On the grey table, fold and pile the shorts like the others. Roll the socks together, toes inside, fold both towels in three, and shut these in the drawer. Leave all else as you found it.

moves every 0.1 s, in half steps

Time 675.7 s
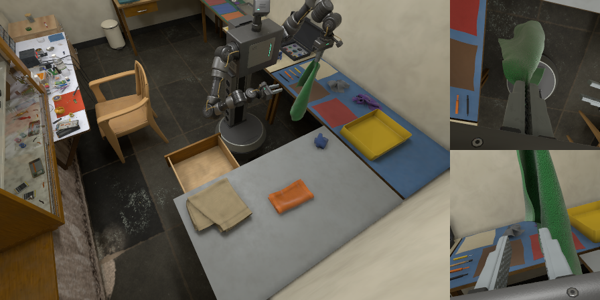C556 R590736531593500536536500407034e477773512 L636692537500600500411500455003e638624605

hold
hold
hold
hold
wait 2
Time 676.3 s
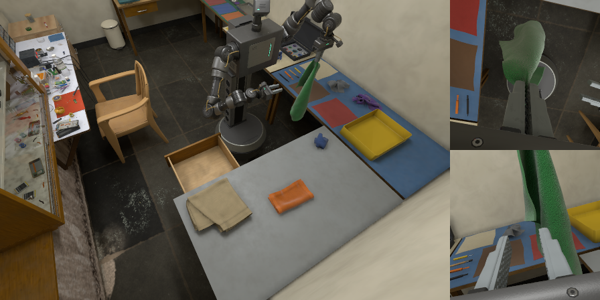C556 R590736531593500536536500407034e477773512 L636692537500600500411500455003e638624605

hold
hold
hold
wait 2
R511500500500496500497
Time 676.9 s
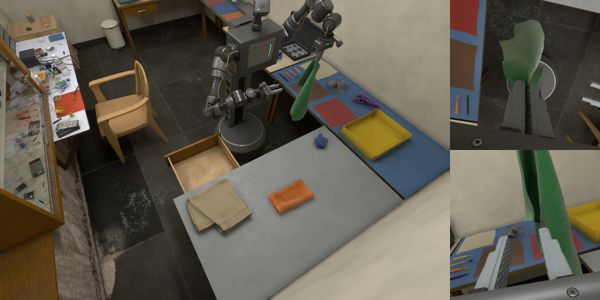C556 R590736531593500536536500407034e477773512 L636692537500600500411500455003e638624605

R524502498500492500500
R538504497500486500500
R548506499500484500500 L501500501
R552506503500482500500
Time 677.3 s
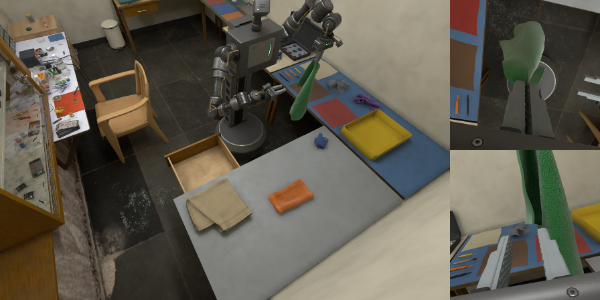C556 R597737530590500544544500410031e485773509 L636692537500600500411500455003e638624605

R553506505500480500500
R547504511500480500500
R546504516500482500500
R543504521500484500500
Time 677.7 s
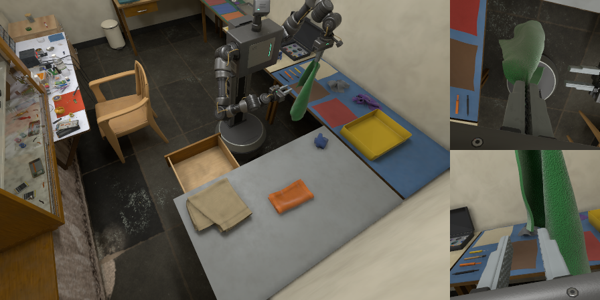C556 R607738532583500556556500417031e498770505 L636692538500600500411500455003e638624605

R540502524500488500500
R540502527
R542502528500498500500e547508511
R542502531e547510514
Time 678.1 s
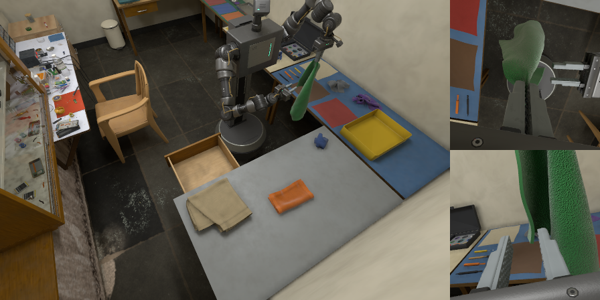C556 R615738538580499560560500420031e508770506 L636692538500600500411500455003e638624605

R539500531e543508513
R532500527e534504510
R525500520
R512500511
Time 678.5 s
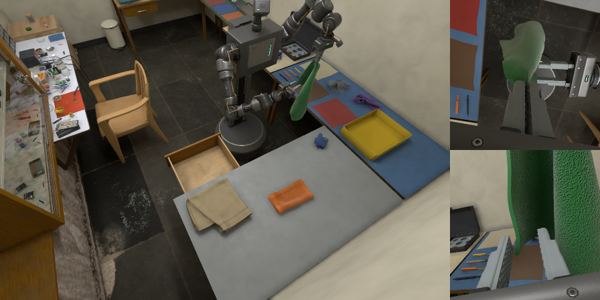C556 R622738543580499560560500420031e515771508 L636692538500600500411500455003e638624605

R504500504
hold
hold
hold
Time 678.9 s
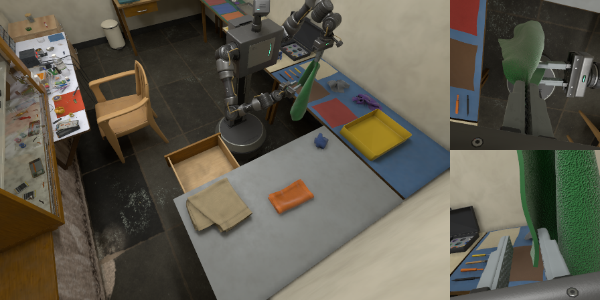C556 R623738544580499560560500420031e515772508 L636692538500600500411500455003e638624605

hold
hold
hold
hold
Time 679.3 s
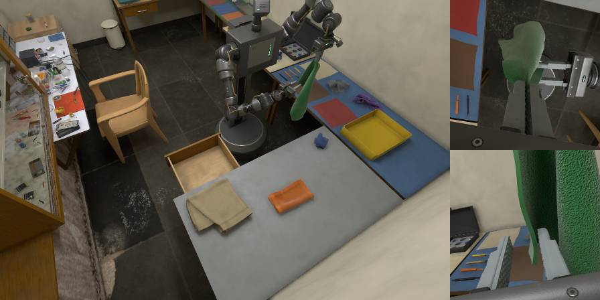C556 R623738544580499560560500420031e515772508 L636692538500600500411500455003e638624605

hold
hold
hold
hold
hold
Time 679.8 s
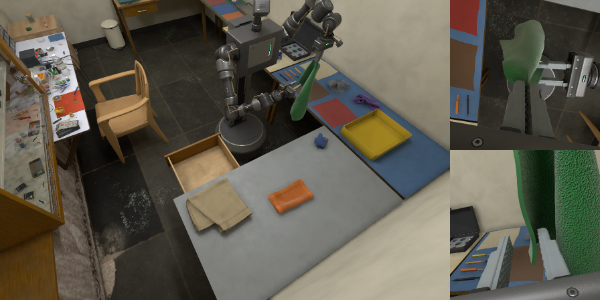C556 R623738544580499560560500420031e515772508 L636692538500600500411500455003e638624605

hold
hold
hold
hold
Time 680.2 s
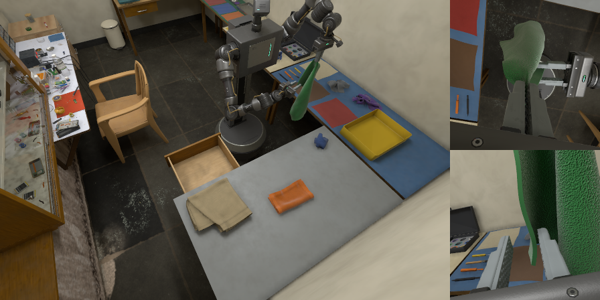C556 R623738544580499560560500420031e515772508 L636692538500600500411500455003e638624605

hold
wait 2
R500500500500500500469
hold
hold
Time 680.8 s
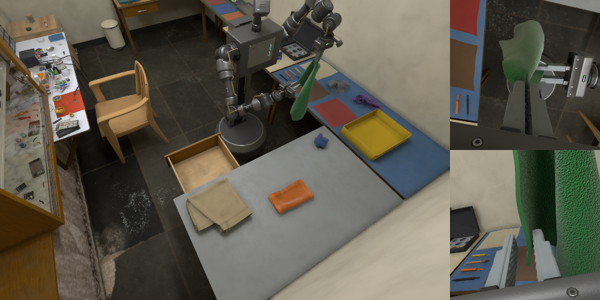C556 R623738544580499560560500420012e515772508 L636692538500600500411500455003e638624605

hold
hold
hold
hold
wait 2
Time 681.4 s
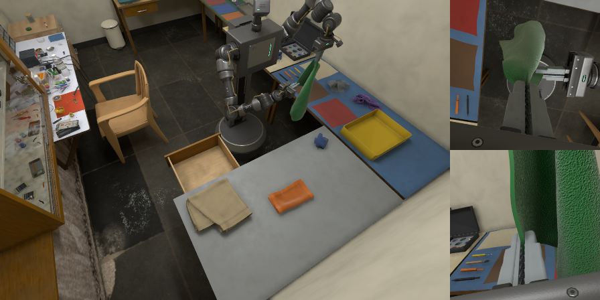C556 R623738544580499560560500420003e515772508 L636692538500600500411500455003e638624605

hold
hold
hold
R491498492496502504500 L500500497
R484496482490504510500 L500500494499500499500
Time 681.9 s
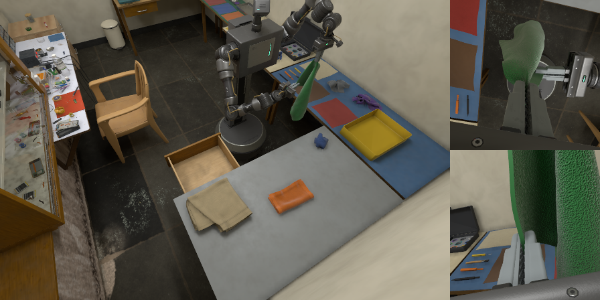C556 R623738544580500560560500420003e515771508 L636692538500600500411500455003e638624605

R475492471485506516500 L500502489
R471490464481506520500 L498502484496500499500
R468486459478506523500 L498502484496498499500
R469486457477508525500 L500502486496498499500
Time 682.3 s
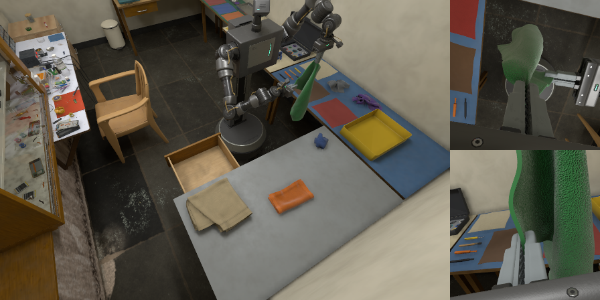C556 R618737538581515556557498418003e511760498 L636693535501600499411500454003e638625604

R471484461477506525500 L501504487496500499500
R471482461477506525500 L500504486496500499500
R472480460477508525500e490406455 L500502486
R472480460478508523500e485396458 L500502486497500497500
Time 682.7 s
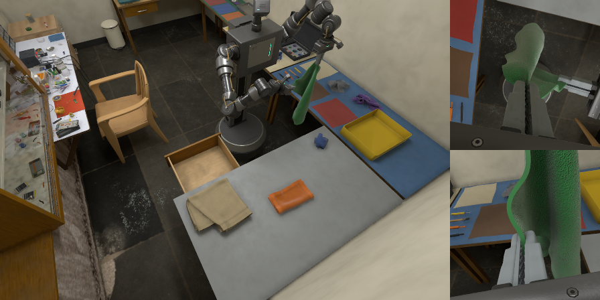C556 R611733528579540547554493416003e510743489 L636693532502600496412500453003e638626602

R472478460478508523500e482386461 L498502484497500497500
R475476460478508523500e486384468 L498502484496498499500
R476476461478508523500e489384476 L500502486496498499500
R479474461478508523500e494382483 L501504487
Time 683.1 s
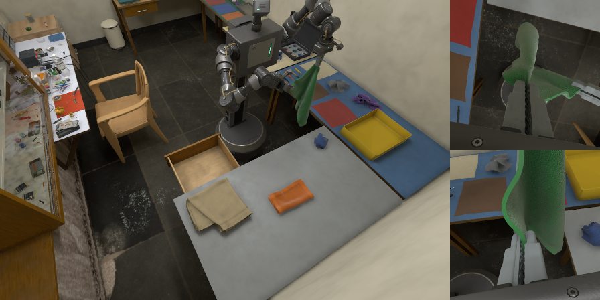C556 R606729520573559535551488415003e506721482 L636694529503600494412500452003e637626600

R478474462477506525500e498386490 L501504487497500497500
R479472461477508525500e501386499 L501504484496500499500
R479472461478508523500e504388507 L498502484496498499500
R480470462478508523500e507392513 L500502486496498499500
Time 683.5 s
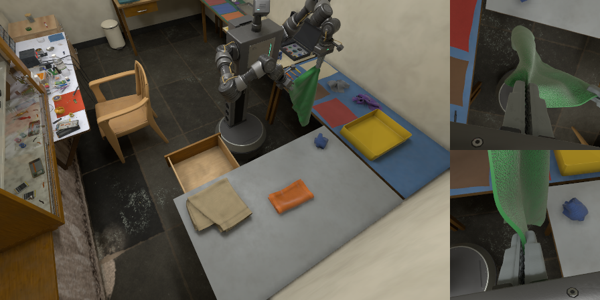C556 R602723512563574521549483414003e506698481 L636695526505600492413500451003e637627599

R482468464478506523500e510396518 L500502486
R483468465475508523500e513396524 L501504484497500497500
R485466464475508523500e518398531 L500504486497500497500
R486466465477508525500e521400536 L500502486496500499500
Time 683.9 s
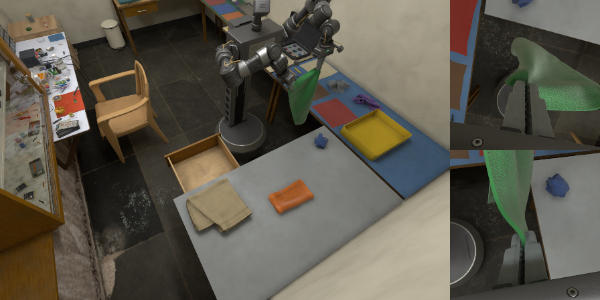C556 R598717504551586506548477415003e508677486 L636696522506599490413500450003e636628597

R489464465478508523500e524404542 L500502486496498499500
R490464466478508523500e524406547 L502502486496498499500
R490462466477508522500e529408554 L501504484497498497500
R490462466475508523500e533412561 L500504486497500497500
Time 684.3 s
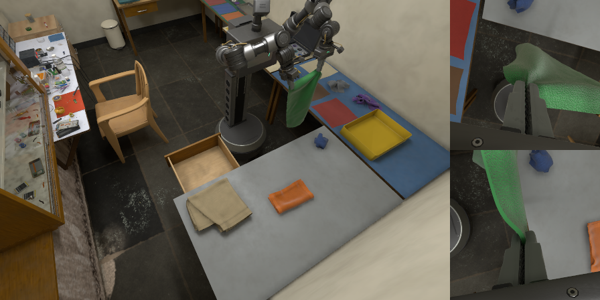C556 R596710497536593490547472416003e513658495 L636696519507599487414500449003e636629595

R492460468475506523500e537416568 L500504486497500497500
R495460470478506523500e540422571 L500502486496500499500
R498466476482506519500e537440563 L500502489496498499500
R498476482485506513500e530460547 L501500493
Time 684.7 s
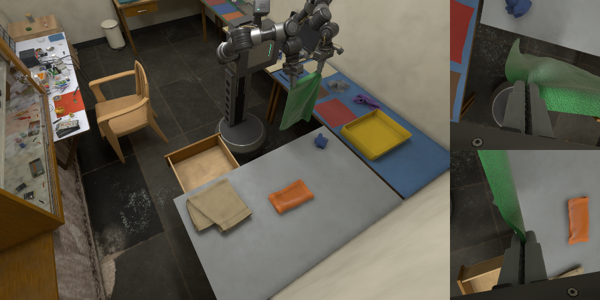C556 R595702491521594475548468419003e520643508 L636697517509598485414500448003e635630593

R498488490490504507500e516480526 L501500496
R497494494
hold
hold
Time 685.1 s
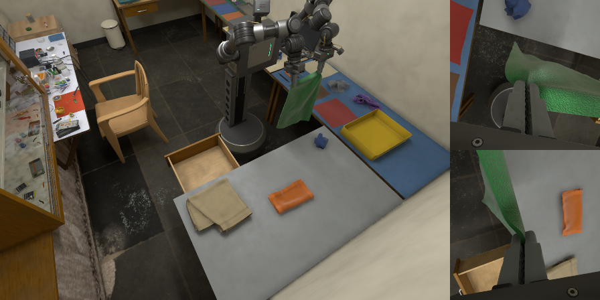C556 R595700490518594471548466419003e523641512 L636697516509598485415500448003e635630593

hold
hold
hold
hold
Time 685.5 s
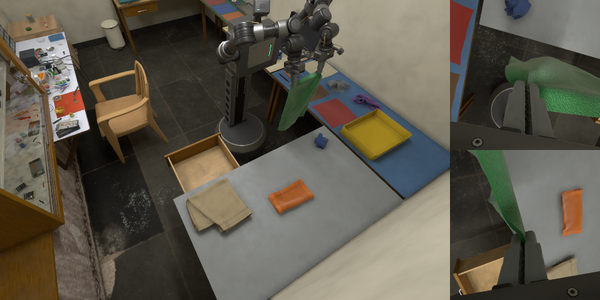C556 R595700490518594471548466419003e523641512 L636697516509598485415500448003e635630593

hold
hold
hold
hold
